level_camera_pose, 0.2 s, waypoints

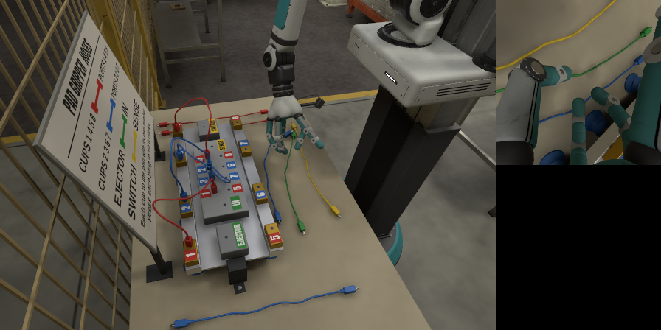R 128 602 642, 15 83 -54, -93 -6 -35, 36, tips 0 -26 146, 112 -36 130, 15 21 146, -15 21 146, -118 -38 124. Base. Camera 668, 1 73 69, 100 -1 0
R532651411515583446407494465036t500500500i500500500m500500500r500500500l500500500 B500500500

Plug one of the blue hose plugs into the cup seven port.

R532650410515582445407494465036i502499498l499499497
